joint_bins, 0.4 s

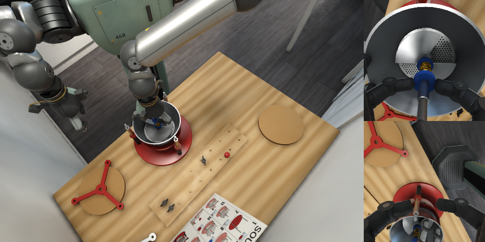R joints 147 57 -121 141 -79 32 -11, 351 -262 278, 0 0 -100, -100 2 0, 29, tips 0 -24 129, 23 99 133, 0 22 131, -23 100 132. L joints 117 5 -107 111 -64 21 62, 400 -50 183, -3 -3 -100, 71 70 -4, 24, tips 0 21 129, 23 -78 145, 0 -20 130, -23 -78 145. Torso joints 779. Base. Camera 766 -39 873, -42 10 -90, 37 93 -7

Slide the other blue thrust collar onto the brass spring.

93 122 105 97 142 87 152 58 128 128 128 128 128 128 128 128 128 128 128 128 128 128 128 129 128 128 128 53 128 134 130 128 128 128 128 117 134 128 128 128 128 128 128 128
